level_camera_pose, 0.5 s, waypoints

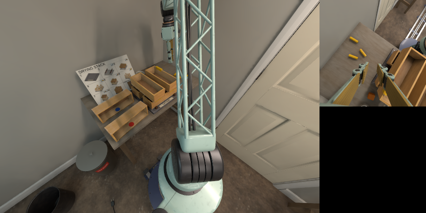R 100 449 938, 14 98 -11, -34 -6 -94, 35. Base. Camera 690, 0 76 65, 100 0 0
R525612485514598489466494406035 B500500500

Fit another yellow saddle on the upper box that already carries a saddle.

R542623492510599496502495400035
